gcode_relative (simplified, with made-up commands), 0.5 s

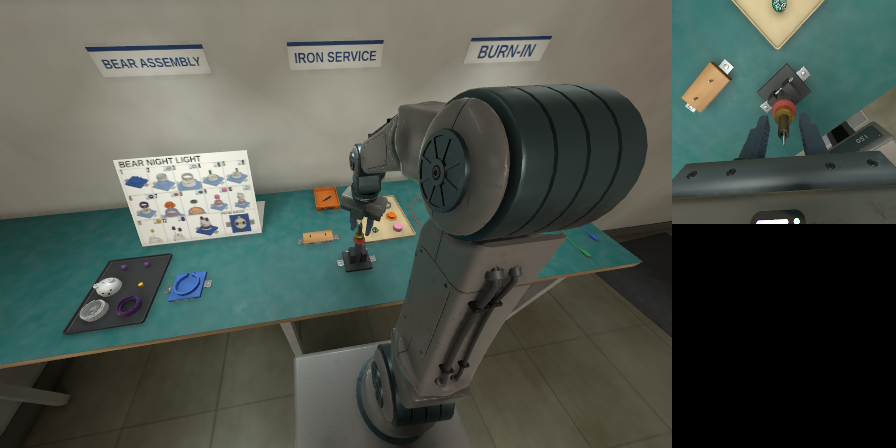R 434 -1 163, 0 0 -100, -60 -80 0, 35. Camera 3 138 642, 69 -10 -72, -15 -99 0

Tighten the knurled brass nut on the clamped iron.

G91 G1 X-1.1 Y0.7 Z-22.8
